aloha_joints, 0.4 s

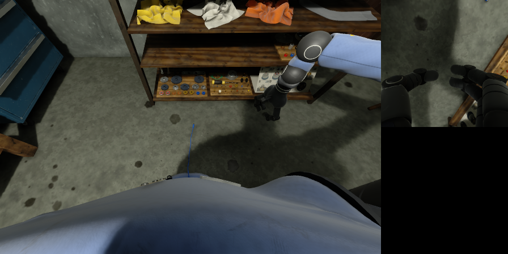R joints 79 68 -91 127 -83 -10 129, 548 -387 323, 0 1 -100, 94 34 0, 22, tips 0 -24 159, 15 21 160, -15 21 160. Torso joints 179. Base. Head 0 62. Camera 118 -5 976, 47 0 -88, 0 -100 -1
[1.383, 1.179, -1.591, 2.209, -1.454, -0.176, 2.247, 0.15, 0.000, -0.024, 0.159, 0.015, 0.021, 0.160, -0.015, 0.021, 0.160, 0.179, 0.000, 0.000, 0.000, 0.000, 1.082]

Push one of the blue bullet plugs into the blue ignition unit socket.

[1.395, 1.181, -1.587, 2.216, -1.466, -0.163, 2.254, 0.15, 0.000, -0.024, 0.159, 0.015, 0.021, 0.160, -0.015, 0.021, 0.160, 0.144, 0.000, 0.000, 0.000, 0.000, 1.082]
